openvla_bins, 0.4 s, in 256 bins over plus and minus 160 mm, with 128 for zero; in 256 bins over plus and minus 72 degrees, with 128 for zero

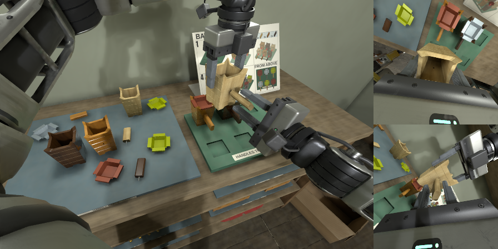R 131 -53 402, -50 -61 61, 25 -78 -57, 34. L 94 -117 436, -1 71 71, 87 -35 36, 71. Base. Head 26 45. Camera 1338, 0 -71 -71

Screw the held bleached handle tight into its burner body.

128 128 128 174 183 72 78 128 128 128 128 128 128 141 128 128 128 128 128
